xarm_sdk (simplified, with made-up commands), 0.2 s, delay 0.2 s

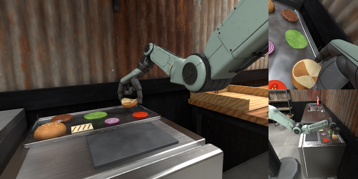R 795 -62 65, 1 0 -100, 79 61 0, 55, tips 20 3 149, 20 102 150, 8 52 86, -14 49 76. Camera 140 284 240, 86 -49 -16, -50 -86 -4
arm.set_servo_cartesian([795.3, -62.3, 65.3, 179.8, 0.3, 127.6])
arm.set_gripper_position(406)
arm.move_thumb(19.6, 3.0, 149.2)
arm.move_index(20.1, 101.9, 150.1)
arm.move_middle(8.2, 52.4, 85.8)
arm.move_ring(-13.5, 48.6, 76.5)

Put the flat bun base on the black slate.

arm.set_servo_cartesian([722.3, -21.8, 66.9, 180.1, 0.0, 127.6])
arm.set_gripper_position(402)
arm.move_thumb(19.6, 3.3, 149.2)
arm.move_index(19.1, 100.9, 150.1)
arm.move_middle(8.2, 52.4, 87.8)
arm.move_ring(-13.5, 48.6, 77.9)
